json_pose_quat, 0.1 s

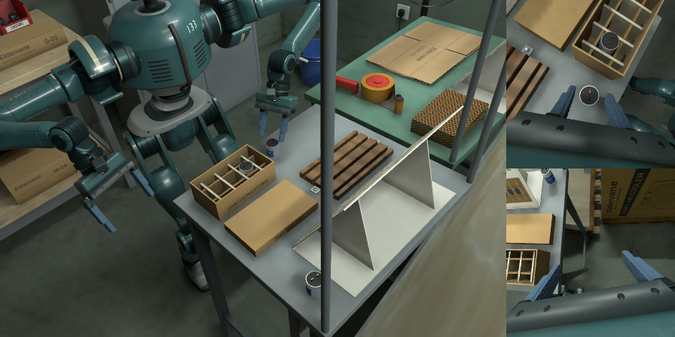R 435 -334 181, 48 17 -86, 32 -95 -1, 110. L 357 128 85, 18 -41 -89, -92 -40 0, 54. Base. Camera 1169 -436 890, -63 37 -69, 59 80 -11
{"right": {"position": [0.435, -0.334, 0.181], "rotation": [0.047, -0.953, -0.156, -0.257], "gripper": 0.110}, "left": {"position": [0.357, 0.128, 0.085], "rotation": [0.124, 0.814, -0.533, 0.193], "gripper": 0.054}, "base": [0.000, 0.000, 0.000]}

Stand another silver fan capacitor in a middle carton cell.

{"left": {"position": [0.357, 0.128, 0.068], "rotation": [0.124, 0.818, -0.529, 0.190]}}
